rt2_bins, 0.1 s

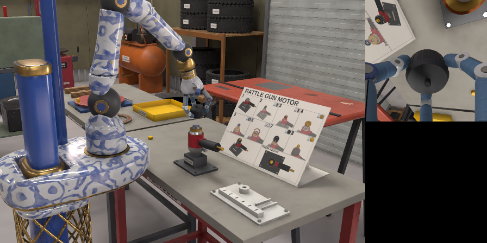R 454 14 200, 30 1 -95, -63 75 -19, 52, tips 0 -33 146, 31 18 146, -30 17 146. Base. Camera -423 -1263 637, 51 81 -30, 85 -53 0

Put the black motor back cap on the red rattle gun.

0 119 116 131 125 142 140 188 128 128 128 128 128 128 128 128 128 128 128 128
